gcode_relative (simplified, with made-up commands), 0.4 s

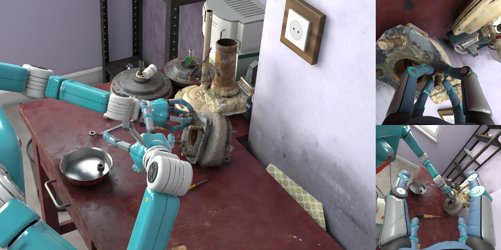R 372 -269 377, 17 94 -29, 96 -23 -19, 126, tips 0 -73 123, 72 0 123, 0 72 123, -72 0 123. L 685 52 122, 93 -23 -30, 16 96 -23, 28, tips 0 21 123, 21 0 123, 0 -20 123, -21 0 123. Camera -99 -1242 1227, 41 68 -60, 87 -49 5

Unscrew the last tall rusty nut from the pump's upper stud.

T2 G91 G1 X1.8 Y-0.3 Z-0.8 A0.0 B0.0 C0.0 S17.3
T2 M100 (thumb) 0.0 -2.0 0.2
T2 M100 (index) -6.2 0.0 0.2
T2 M100 (middle) 0.0 6.0 0.2
T2 M100 (ring) 6.7 0.0 0.2
